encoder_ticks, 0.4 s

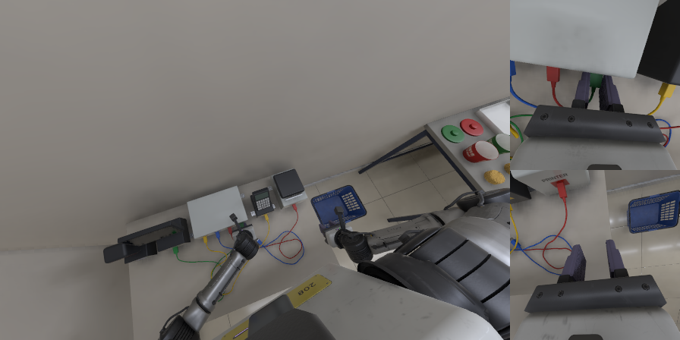R joints -26 68 -63 131 -29 -64 103, 96 -315 161, 42 -7 -91, -16 -99 0, 36. L joints 1 16 -67 95 -16 -68 64, 270 9 58, 44 -6 -90, -15 -99 0, 19. Torso joints 652. Camera 210 -26 926, 32 -17 -93, -47 -88 0
1755,2816,1329,3539,1720,1321,3215,36,2063,2227,1291,3131,1863,1271,2772,19,652

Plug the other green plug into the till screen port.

1755,2816,1329,3539,1720,1321,3215,36,2064,2226,1291,3130,1864,1271,2771,38,653
